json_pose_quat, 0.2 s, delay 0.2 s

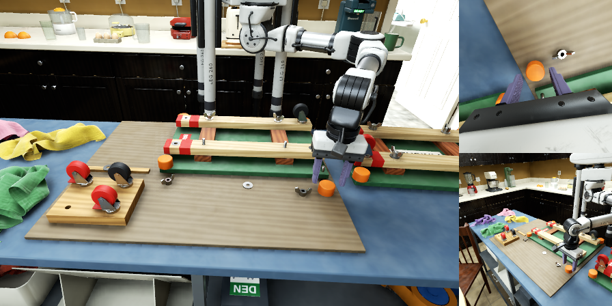R 771 37 850, 0 0 -100, -37 -93 0, 54. Base. Camera 1240 -329 1263, -82 19 -54, 22 98 2
{"arm": {"position": [0.771, 0.037, 0.850], "rotation": [0.002, 0.982, -0.190, -0.002], "gripper": 0.054}, "base": [0.000, 0.000, 0.000]}

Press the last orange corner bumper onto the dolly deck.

{"arm": {"position": [0.771, 0.038, 0.829], "rotation": [0.003, 0.982, -0.190, -0.004]}}
